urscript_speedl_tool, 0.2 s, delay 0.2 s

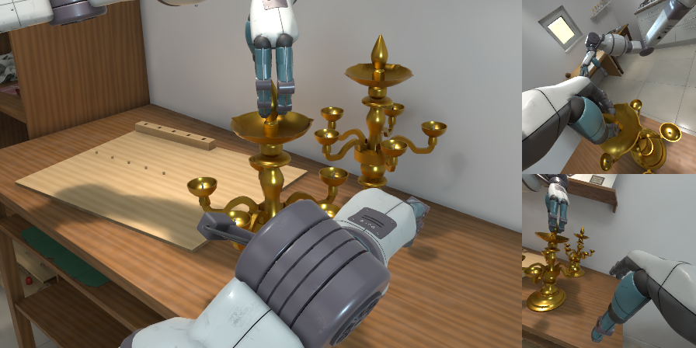R 95 386 566, 3 86 51, 65 -41 64, 119, tips 21 -14 152, 30 130 154, 6 130 155. L 8 296 894, 1 100 -2, -15 3 99, 20, tips 27 -37 153, 35 -78 155, 8 -77 154. Base. Camera 664, -1 42 91, 100 3 0

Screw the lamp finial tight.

speedl(in_tool([0.000, 0.000, 0.000, 0.00, 0.00, 0.00]), a=5) # right
rq_move(0) # right
set_thumb([0.000, 0.000, 0.000]) # right
set_index([0.000, 0.000, 0.000]) # right
set_middle([0.000, 0.000, 0.000]) # right
speedl(in_tool([0.000, 0.000, 0.000, 0.01, 0.02, 1.06]), a=5) # left
rq_move(245) # left
set_thumb([0.000, 0.000, 0.000]) # left
set_index([0.000, 0.000, 0.000]) # left
set_middle([0.000, 0.000, 0.000]) # left
set_base([0.000, 0.000, 0.00])
